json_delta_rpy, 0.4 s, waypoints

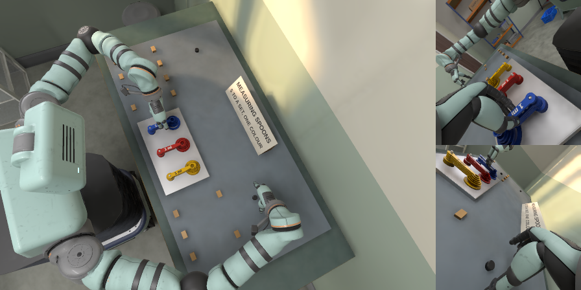R 693 -282 65, 0 0 -100, 26 97 0, 59, tips 13 -10 103, 13 87 105, 5 37 62. L 489 98 67, 1 -2 -100, -4 100 -2, 9, tips 12 -29 105, 17 -50 105, 3 -51 105. Base. Camera 478 -265 898, 19 24 -95, 90 -42 8

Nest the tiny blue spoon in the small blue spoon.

{"right": {"position": {"x": 0.1, "y": -0.1, "z": -0.1}, "grip": 0.74, "thumb": {"thumb_x": 0.1, "thumb_y": 0.0, "thumb_z": 0.1}, "index": {"index_x": 0.6, "index_y": 2.3, "index_z": -0.5}, "middle": {"middle_x": 0.2, "middle_y": -0.1, "middle_z": 0.0}}, "left": {"position": {"x": 0.1, "y": -0.5, "z": -5.4}, "rotation": {"roll": 0.0, "pitch": 0.0, "yaw": -0.1}, "grip": 0.00, "thumb": {"thumb_x": 2.4, "thumb_y": -14.3, "thumb_z": -5.1}, "index": {"index_x": -0.5, "index_y": 9.8, "index_z": -3.6}, "middle": {"middle_x": 0.3, "middle_y": 4.1, "middle_z": -1.8}}, "base": {"forward": 0.0, "left": -0.1, "turn_left": 0.0}}
